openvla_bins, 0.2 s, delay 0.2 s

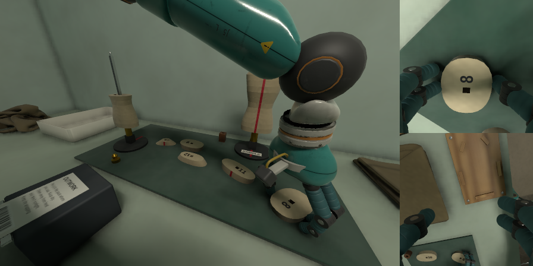R 471 -4 -82, 0 91 40, -57 33 -75, 72, tips 0 -46 146, 12 44 146, -12 44 146. L 170 136 257, 16 88 45, -41 -36 84, 58, tips 0 37 145, 12 -39 147, -12 -36 146. Base. Head 30 24. Camera 1054, 0 -92 -40

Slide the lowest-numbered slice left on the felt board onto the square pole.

128 128 128 128 128 128 147 128 128 128 128 128 128 128 128 128 124 110 122 128 130 129 75 128 126 128 128 129 128 128 132 127 128 128 128 128 128
